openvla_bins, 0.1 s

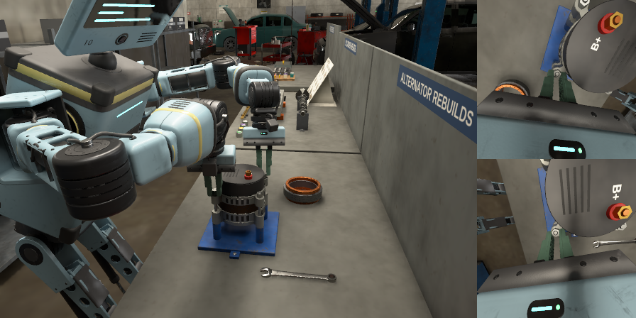R -60 78 860, 3 82 57, 100 0 -6, 12. L 71 33 958, 2 98 18, -100 1 5, 12. Base. Camera 1397, -2 -92 -38

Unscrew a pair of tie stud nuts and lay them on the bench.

128 128 128 128 133 130 0 128 128 128 128 134 130 0 128 128 128
